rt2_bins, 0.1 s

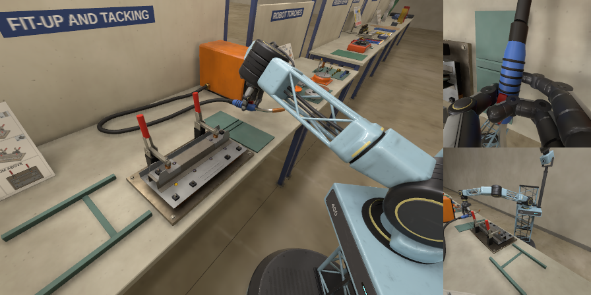R 398 -732 899, 20 25 -95, -47 -82 -32, 0, tips 0 -43 178, 30 12 175, 0 -27 117, -30 5 172. Base. Camera 472 284 1433, 4 -77 -64, -99 -10 5

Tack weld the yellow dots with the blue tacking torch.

0 121 115 118 119 129 129 255 128 128 128 128 128 128 128 128 128 128 128 128 128 128 128
